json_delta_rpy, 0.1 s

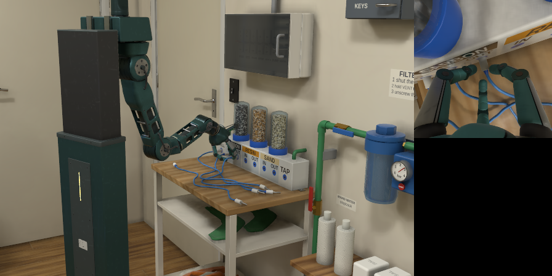R 618 -49 54, 46 -19 -86, -86 -35 -38, 29, tips 0 -22 152, 20 11 152, -20 12 153. Base. Camera -1213 -1376 662, 76 61 -23, 62 -78 0

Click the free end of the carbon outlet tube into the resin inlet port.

{"arm": {"position": {"x": -3.5, "y": -2.2, "z": 4.9}, "rotation": {"roll": 0.2, "pitch": 0.5, "yaw": -0.5}, "grip": 0.24, "thumb": {"thumb_x": 0.0, "thumb_y": -5.1, "thumb_z": -0.5}, "index": {"index_x": 3.4, "index_y": 2.0, "index_z": 0.0}, "middle": {"middle_x": -3.5, "middle_y": 2.1, "middle_z": -0.5}}}
